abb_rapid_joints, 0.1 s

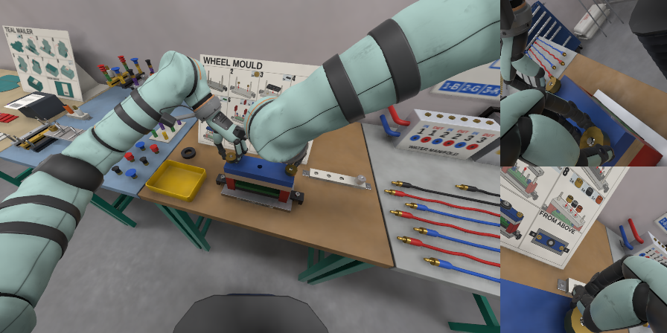R joints 146 40 -119 120 123 -90 169, 451 -93 984, 1 0 -100, 70 -72 1, 0, tips 25 53 92, 17 47 104, 5 54 105. L joints 78 41 -38 92 140 -111 -12, 488 54 984, 1 0 -100, 39 92 0, 16, tips 23 -25 104, 21 -57 106, 3 -50 104. Torso joints 189. Base. Head 1 39. Camera 187 1 1302, 64 1 -77, 1 -100 0
T_ROB_R: MoveAbsJ [145.6,40.0,-118.8,120.4,122.8,-89.9,168.6], vmax, fine, tool0;
T_ROB_R: g_MoveTo 0.0;
T_ROB_R: Set_thumb [24.9,52.9,92.3];
T_ROB_R: Set_index [16.8,47.2,103.8];
T_ROB_R: Set_middle [5.0,53.7,104.9];
T_ROB_L: MoveAbsJ [77.6,40.6,-38.3,91.8,140.4,-111.4,-11.5], vmax, fine, tool0;
T_ROB_L: g_MoveTo 16.2;
T_ROB_L: Set_thumb [22.6,-25.0,103.8];
T_ROB_L: Set_index [21.0,-57.3,106.2];
T_ROB_L: Set_middle [3.3,-50.2,104.2];
Set_torso [189.4];
Set_base [0.0,0.0,0.0];
Set_head [0.6,38.7];

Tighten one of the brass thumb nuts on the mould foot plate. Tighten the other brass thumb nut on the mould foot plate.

T_ROB_R: MoveAbsJ [146.5,40.0,-118.6,121.7,123.8,-89.9,169.4], vmax, fine, tool0;
T_ROB_R: Set_thumb [20.2,51.1,94.3];
T_ROB_R: Set_index [15.9,35.1,97.7];
T_ROB_R: Set_middle [4.0,36.6,97.8];
T_ROB_L: MoveAbsJ [77.3,41.0,-38.2,93.1,139.9,-110.9,-10.8], vmax, fine, tool0;
T_ROB_L: g_MoveTo 1.5;
T_ROB_L: Set_thumb [20.6,-49.0,94.8];
T_ROB_L: Set_index [18.0,-40.4,101.2];
T_ROB_L: Set_middle [4.3,-39.2,99.2];
Set_base [0.1,0.1,0.0];
Set_head [0.7,38.7];
